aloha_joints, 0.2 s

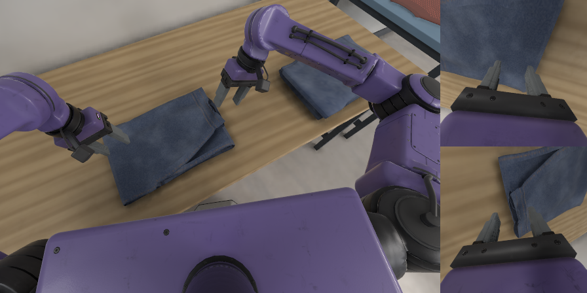R joints 80 46 107 109 -46 -101 75, 450 -84 909, -12 39 -92, -28 87 40, 61. L joints 116 85 73 140 -48 -100 105, 353 242 907, 7 -18 -98, -33 92 -19, 52. Torso joints 654. Base. Head -9 66. Camera 109 -9 1347, 40 -6 -91, -15 -99 0
[2.023, 1.492, 1.273, 2.440, -0.842, -1.751, 1.831, 0.56, 1.388, 0.811, 1.864, 1.897, -0.796, -1.770, 1.314, 0.65, 0.654, 0.000, 0.000, 0.000, -0.150, 1.150]

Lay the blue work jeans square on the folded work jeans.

[2.004, 1.635, 1.247, 2.472, -0.876, -1.767, 1.735, 0.56, 1.394, 0.694, 1.830, 1.843, -0.853, -1.785, 1.355, 0.62, 0.654, 0.000, 0.000, 0.000, -0.150, 1.150]
